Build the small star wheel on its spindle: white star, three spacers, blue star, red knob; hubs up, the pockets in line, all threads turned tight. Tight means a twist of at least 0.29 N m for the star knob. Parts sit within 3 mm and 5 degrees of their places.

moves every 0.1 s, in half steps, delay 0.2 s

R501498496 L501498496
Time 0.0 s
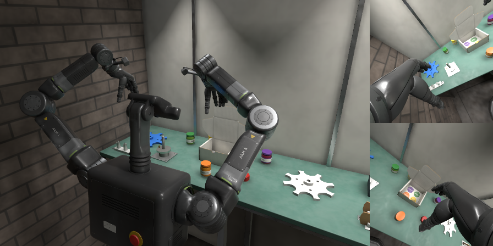C521 R528587517500600500549500587096t515488623i521606624m504606625r487607622l472604602e560577442 L434574528500600500451500413096t515512623i521394624m504394625r487393622l472396602e363567477

hold
Ri501500500r500489501l500498501
Ri502500500m501500500r500458494l502476507
Rm502500500r502437467l506446496
Rm502500500r503451448l507440468
Ri501500500l505464455
R502498498l501491466
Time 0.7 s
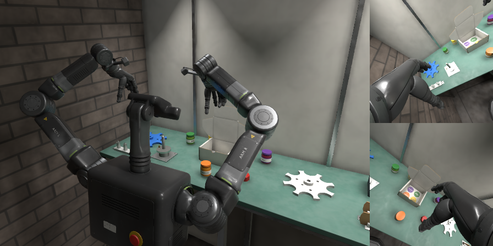C521 R528587517500600500549500587096t515488623i523605624m505606625r489548601l476560605e560577442 L434574528500600500451500413096t515512623i521394624m504394625r487393622l472396602e363567477

Rl500501485
Ri500498501r500501495l500501494
R513508494t500506501i500491501m500494500e512500487 L506500487
R534520486500502500500t500511501i500486501m500488500e528502471 L512502469
R561536480t500512501i500488500m500488500e548514460 L521506448
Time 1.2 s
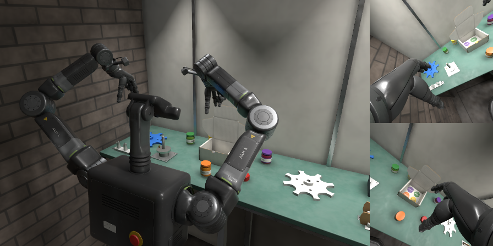C521 R528587517500600500549500587096t515488623i524604625m506606625r490540568l479539560e560577442 L434574528500600500451500413096t515512623i521394624m504394625r487393622l472396602e363567477

R582548474500504500500t500512500i500490500m500488500 L529510431
R590556471500504500500t500512500i500489500m500488500 L527510431
R592558472500504500500t500513500i500490500m500488500 L521508446
R590558473500504500500t500506500i500499500m500498500 L512504467
R590558473500504500500t501519498i499493499m500492498r500500498l500500498
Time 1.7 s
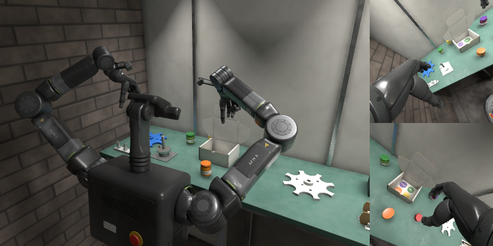C521 R546598512500600500551500586062t515508624i524583626m506586625r490540566l479539560e572582433 L440577514500600500451500413096t515512623i521394624m504394625r487393622l472396602e362566472

R590558473500506500500t500502500i500498500m500497500r500501500l501500500
R590558473t500509499i500493499m500493499r500500499l501500500
R590558473500504500500t499494501i501502500m500501501r500500501l500500501
R588558473500504500500
R590558473500506500500m500502501
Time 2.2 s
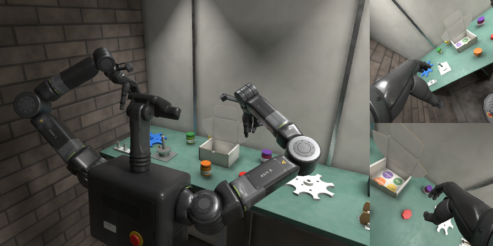C521 R569614506500600500555500584041t515521624i523576625m506577624r490540565l479539559e585595420 L441577511500600500451500413096t515512623i521394624m504394625r487393622l472396602e362565471

R590558473
R590558473500504500500
R588558473500504500500
R590558473502506498500
R588556473
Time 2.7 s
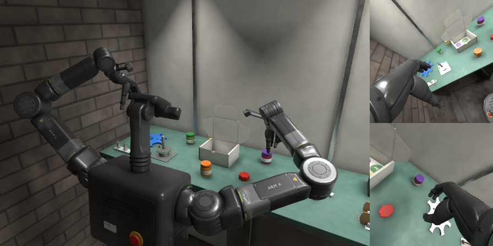C521 R592629499499600500558501582049t514515625i524579625m506579626r490540566l479539559e591606407 L441577511500600500451500413096t515512623i521394624m504394625r487393622l472396602e362565471

R590556473500504500500e506524467
R590558473500506500500e504522468
R588558475e503524474
R586556475500504498500e503524480
R577550478500504500500e502518488
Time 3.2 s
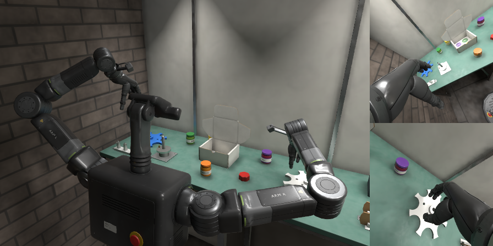C521 R616645493499600500561500579049t514515625i524579625m506579626r490540566l479539559e594614398 L441577511500600500451500413096t515512623i521394624m504394625r487393622l472396602e362566471

R561538484500504500500
R536522488
R513508496
hold
hold
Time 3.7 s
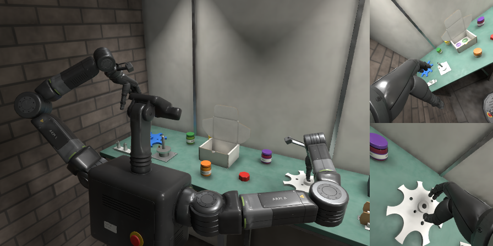C521 R632655488499600500563501577049t514515625i524579625m506579626r490540566l479539559e594618395 L441577511500600500451500413096t515512623i521394624m504394625r487393622l472396602e362566471

hold
hold
R498496500
R496494499 L496498498
hold
L496498499
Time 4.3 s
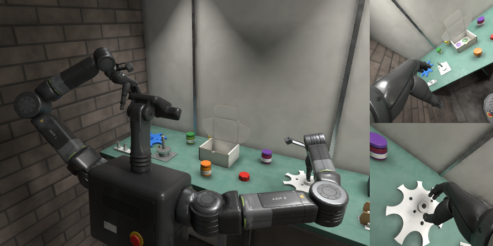C521 R632655489500600500563500577049t514515625i524579625m506579626r490540566l479539559e594618395 L441577511500600500451500413096t515512623i521394624m504394625r487393622l472396602e362566471

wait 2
R500500500
R500512502
R499524506500500498500
R498532504
R498532502
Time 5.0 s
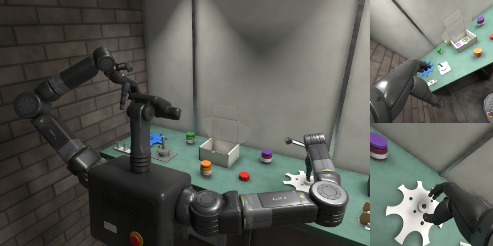C521 R632656489500600500563500577049t514515625i524579625m506579626r490540566l479539559e594618395 L441577511500600500451500413096t515512623i521394624m504394625r487393622l472396602e361566471

R498528500
R498518500
hold
hold
R498498500
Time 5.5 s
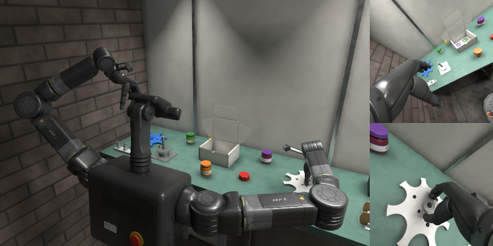C521 R632664489500600500563500577049t514515625i524579625m506579626r490540566l479539559e594621395 L441577511500600500451500413096t515512623i521394624m504394625r487393622l472396602e361566471

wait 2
Rt501506500i500495500m500495500
hold
Rt500506500i500495500m500494500
Rt500505500i500495500m500495500
Rt500505500i500495500m500494500
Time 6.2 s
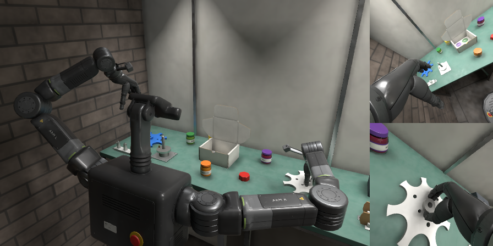C521 R632664489500600500563500577040t515520625i524575625m506575626r490540566l479539559e594621395 L441577511500600500451500413096t515512623i521394624m504394625r487393622l472396602e361566471

Rt500499500i500495500m500494500
Rt500502499i499500500m500499499
Rt501514497i499496499m500495498r500500498l500500499
Rt502526493i499492498m500491496r500500497l501500497
Rt503530490i499487496m500487495r500500497
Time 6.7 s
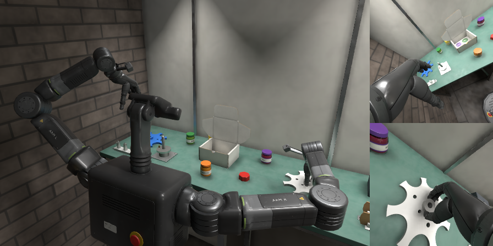C521 R632664489500600500563500577034t515521625i524571625m506570625r490540566l479539559e594621395 L441577511500600500451500413096t515512623i521394624m504394625r487393622l472396602e361566471

R496486499500502500500t502528491m500486495r500500497l501501497
R488468496t502528491i498486497m499485495r500500497
R469446494500508500500r500500497l500500498
R439432490500518500500r500500497l500500498
R415426487500524500500
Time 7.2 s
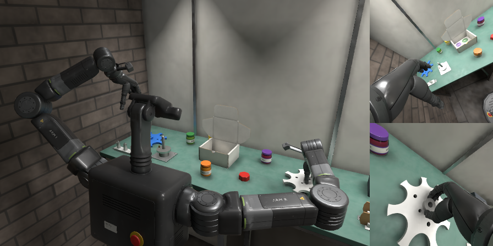C521 R630661489500600500564500577030t515525624i524570625m506570625r490540561l479540555e594620394 L441577511500600500451500413096t515512623i521394624m504394625r487393622l472396602e362566471

R401428483500526500500r500501497l500501498
R400434481500528500500
R397438483500528500500
R397440483498528502500r499501499l500501499e497466524
R395440483498528502500e495460536
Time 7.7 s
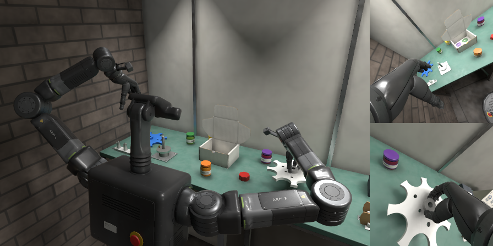C521 R608644485501600501580499560030t515525624i524570625m505570625r491541557l479541552e594615392 L441577511500600500451500413096t515512623i521394624m504394625r487393622l472396602e362566471

R397438483498528500500e490456543
R397438485498528500500r500501499e486444547
R407446486498526502500e481432538
R425456488500522502500e477428525
R451470490500514502500e480446514
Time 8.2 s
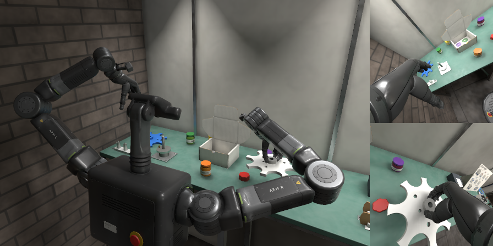C521 R582629480501600500592499539030t515525624i524570625m505570625r490542556l478542551e592605401 L441577511500600500451500413096t515512623i521394624m504394625r487393622l472396602e361566471

R476484495e489472505 L500498498
hold
hold
hold
hold
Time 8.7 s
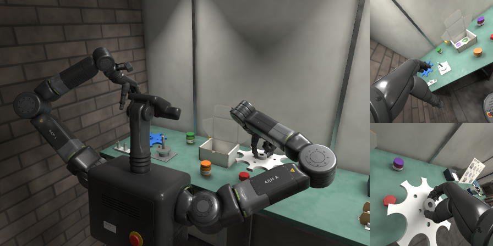C521 R574625479500600500595500531030t515525624i524570625m505570625r490542556l478542551e588594404 L441577511500600500451500413096t515512623i521394624m504394625r487393622l472396602e362566471

Rt501528491r500501500
B501501503
B504504513
B507510527
B511515541
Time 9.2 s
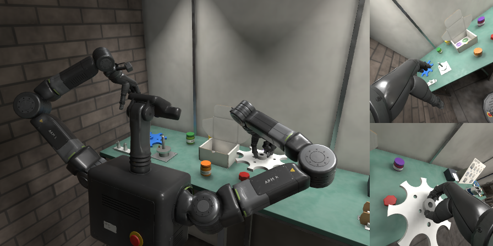C521 R573625480500600500595500532030t515525624i524569625m505570625r490543556l478542551e588594404 L440577511500600500452500413096t515512623i521394624m504394625r487393622l472396602e361566471

B514519552
B517522562
B518525569
B519527574
B519527574
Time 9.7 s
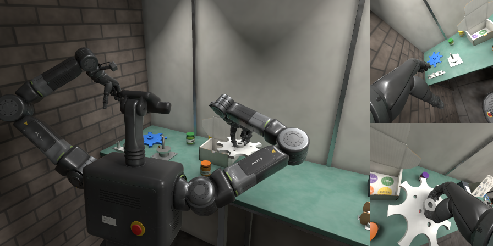C521 R554625510500600500587500549030t514525624i524569625m505570625r490543556l478542551e583594435 L417577517500600500468500405096t515512623i521394624m504394625r487393622l472396602e348566464

B518526572
B517525568
B516522561
B513518550
B510513538
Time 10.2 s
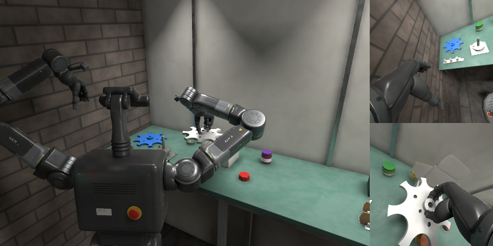C521 R515625548500600500571500570030t514525624i524569625m505570625r490543556l478542551e564594483 L381577518500600500495500400096t515512623i521394624m504394625r487393622l472396602e330566447

B507508525
B503503511
hold
hold
hold
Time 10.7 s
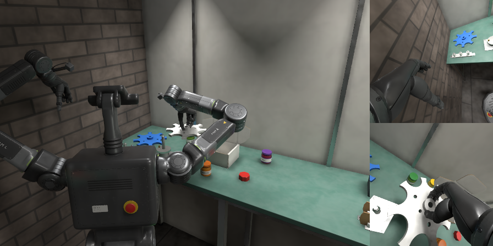C521 R498625559500600500564500577030t514525624i524569625m505570625r490543556l478542551e551594503 L368577515500600500505500400096t515512623i521394624m504394625r487393622l472396602e323566438

hold
hold
R481496504500514500500e478480513
R463494507500528500500e452456526
R440492512500544500500e419430536
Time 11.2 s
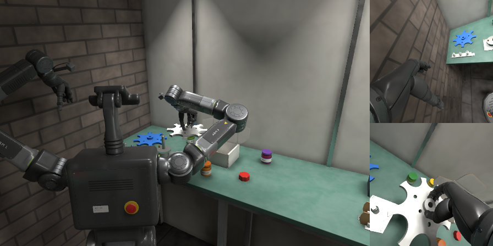C521 R498625558500600500564500576030t514525624i524569625m505570625r490543556l478542551e551594502 L369577515500600500505500400096t515512623i521394624m504394625r487393622l472396602e323566438

R423492516500554500500e392416537
R417492518500560498500e375416532
R417494518500562498500e364426525
R421500516500562500500e364444521
R428506515500558500500e373464518
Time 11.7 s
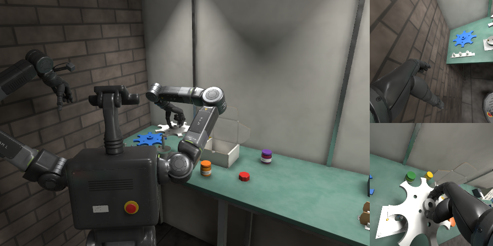C521 R481624562500600500591500542030t514525624i524569625m505570626r490543556l478542551e529577511 L369577515500600500505500400096t515512623i521394624m504394625r487393622l472396602e323565438

R446512511502542500500e404482512
R467518508502526500500e442498511
R488512502500512502500e477504507
R500502500500504502500
hold
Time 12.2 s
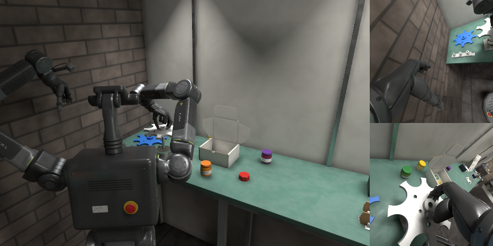C521 R466627566500600500600500504030t514525624i524569625m505570626r490543556l478542551e501569515 L368577515500600500505500400096t515512623i521394624m504394625r487393622l472396602e323566439

hold
hold
hold
hold
R506498497
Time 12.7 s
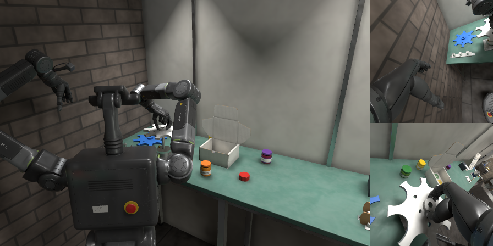C521 R466628566500600500600500504030t514525624i524569625m505570626r490543556l478542551e501570515 L368577515500600500505500400096t515512623i521394624m504394625r487393622l472396602e323566438

hold
hold
hold
R500502498502502498500
R496510499502504498500
R496520499502504498500t503528491i498486496
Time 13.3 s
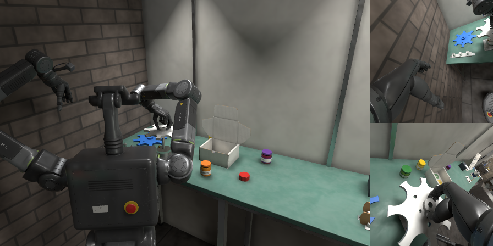C521 R467628565500600500600500504030t514525624i524569625m505570626r490543556l478542551e501570515 L368577515500600500505500400096t515512623i521394624m504394625r487393622l472396602e323566438

R500526500
R502526498
R502520498
R502518498
R502520498
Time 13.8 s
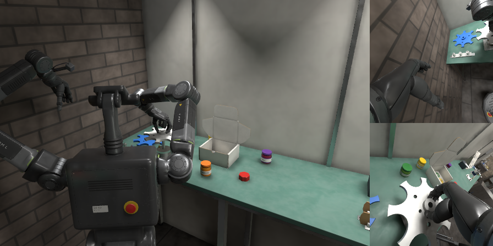C521 R466634566501600501600499501030t514525624i523569625m505570625r490543556l478542551e500572517 L368577515500600500505500400096t515512623i521394624m504394625r487393622l472396602e323566438

R502530498
R502542498
R502550498
R502548498
R502538498e495512509
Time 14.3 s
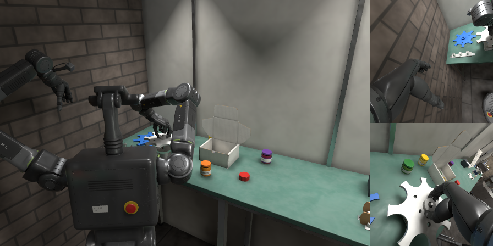C521 R466642566501600501600499501030t514525624i523569625m505570625r490543556l478542551e500575519 L368577515500600500505500400096t515512623i521394624m504394625r487393622l472396602e323566438

R502528498
R502518498
R502514498
R502506498
hold
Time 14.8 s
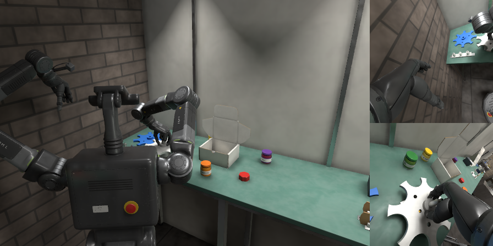C521 R466652566501600501600499501030t514525624i523569625m505570625r490543556l478542551e500578522 L368577515500600500505500400096t515512623i521394624m504394625r487393622l472396602e323566438

hold
Rt501514497i499493498m500493498
Rt499500500i500499500m500499500
R502496498t500499500i500501500m500501500
R502490498t500499500i500502500m500502500
R502470498t500499500i500502500m500502500
R502446498t500498500i500503500m500502500
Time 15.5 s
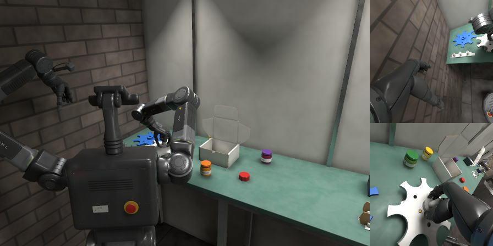C521 R466653566501600501600499501034t514522625i524571626m505571626r490543556l478542551e500579522 L368577515500600500505500400096t515512623i521394624m504394625r487393622l472396602e323566438

R500422498500498500500t500493500i500506500m500506500r500499502l500499501
R496410498500496500500r500498506l501497503
R482412500500488500500t501496500m501503500r500499505l501498505e485466476
R467426504500476500500l500499503e477472479
R451456506500466500500r500500502l500500502e471484488
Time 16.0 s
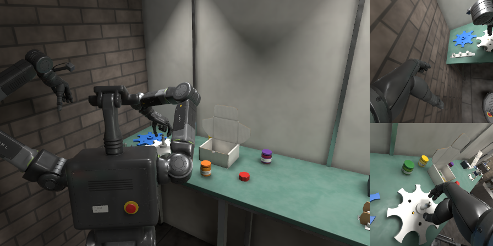C521 R465636566501600501600499504047t514516625i524577626m505578626r490541560l479539554e500573518 L368577515500600500505500400096t515512623i521394624m504394625r487393622l472396602e323566438

R443486507498460500500r500500502l500500502
R434508508500456500500l501499502
R432522509500452502500r500500502l500500502
R432532509500450502500l500500502
R430536509500450500500
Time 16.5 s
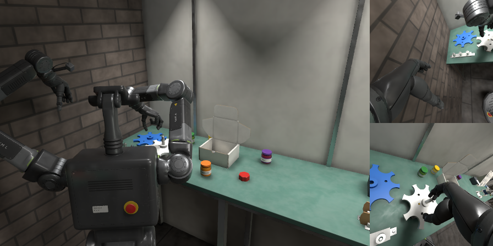C521 R451630568501600501593499536047t515515625i524578626m506578626r490541564l479538558e493570516 L368577515500600500505500400096t515512623i521394624m504394625r487393622l472396602e323566439

R430536509500452500500r500499501
R428538509500452502500
R430542509500452502500r500499501e476520513
R434546508500452500500e472520513
R451546506500464500500
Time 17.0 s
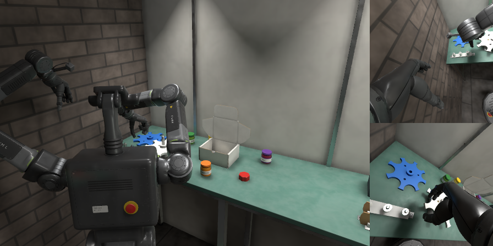C521 R432640570500600500569500573047t515515625i524578626m506578626r490540566l478539559e486575520 L368577515500600500505500400096t515512623i521394624m504394625r487393622l472396602e323566439

R467542504500476502500
R486526502500488502500
hold
hold
hold
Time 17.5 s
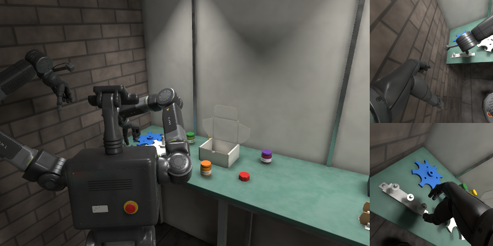C521 R422649572501600499549500587047t515515625i524578626m506578626r490540566l478539559e482580523 L368577515500600500505500400096t515512623i521394624m504394625r487393622l472396602e323565438

hold
R502514500t500506500i500495500m500494500e501516510
R500532500502502500500e504532519
R500540500t500505500i500494500m500494500e504534519
R502534500t500501499i500499499m500498499e496522512
R502526498t500509498i500495499m500495498r500500499l501501499
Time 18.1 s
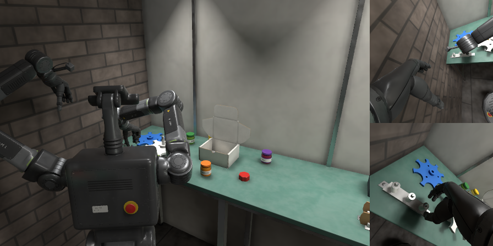C521 R422654572500600500550500587038t515520625i524573626m506572626r490540566l478539559e482583525 L368577515500600500505500400096t515512623i521394624m504394625r487393622l472396602e323565438

R502518496t500502500i500498500m500499500r499500500l501500500
R502508498t500504500m500498500
Rt501512497i499494499m500494498r500501498l500500498
Rt500499500i500500501m500501500r501500500l500500501
Ri500502500r500500501l500500501
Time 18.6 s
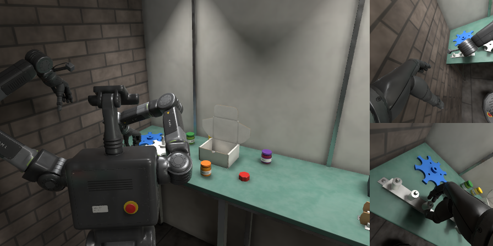C521 R422659572500600500550500587028t515526624i524569625m506568625r490540566l479539559e481587527 L368577515500600500505500400096t515512623i521394624m504394625r487393622l472396602e323565438

Rt499492502
Rt500500501i500496500m500498501
Rt500505500i500496500m500496500
Rt500506500i500496500m500495500
Rt500505500i500495500m500495500
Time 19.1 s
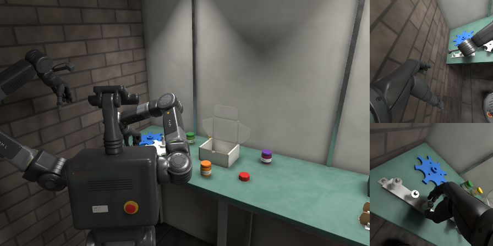C521 R422659572500600500550500587027t515525625i523567625m506568626r490540566l479539560e481587527 L368577515500600500505500400096t515512623i521394624m504394625r487393622l472396602e323565438

Rt500504500m500495500
Rt500504500i500495500m500495500
Rt500499500i500501500m500495500
Rt500505498i500497499m500498499
Rt501514496i499493498m500495497r500500497l500500498
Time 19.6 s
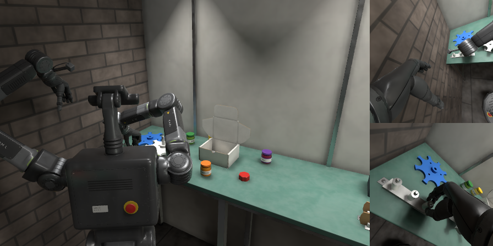C521 R422659572500600500550500587016t515530625i524562626m506561626r490540566l479539560e481587527 L368577515500600500505500400096t515512623i521394624m504394625r487393622l472396602e323565438

Rt501517495i499492498m500495497l501500497
R502496498r500500497
R502482498i499492497m499493497r500500497l501501497
R504464499r500500497
R513448496500496502500r500500497l500500498
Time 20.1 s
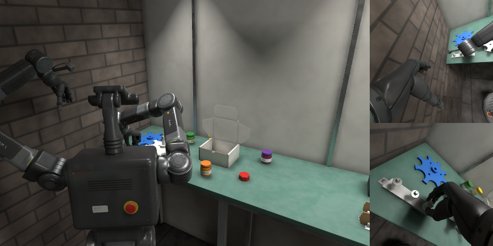C521 R422659572500600500550500587014t515532624i524562626m506561625r490540563l479539557e481587527 L368577515500600500505500400096t515512623i521394624m504394625r487393622l472396602e323565438

R527438491500492502500t502515495r500501497l500500498
R552430485500486500500t502518494i498491497m500493497l500501498
R571422481500482500500t503520493i498490497m500492496r500501497l500501498
R583420478500478500500t503521493i498489497m500491496l500501498
R588424477500476500500r500501498
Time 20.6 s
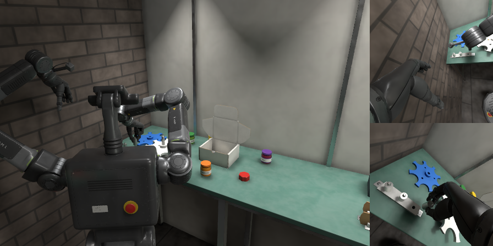C521 R429645570500600500544500590013t515532624i524562625m506560625r490541559l478540553e490580524 L368577515500600500505500400096t515512623i521394624m504394625r487393622l472396602e323565438

R588426475500476500500t502520493i498488496l500501499
R588428475500476500500r500501499
R590428475500476500500e602492445
R592434475498476500500e600502442
R594450476498474500500e598516444
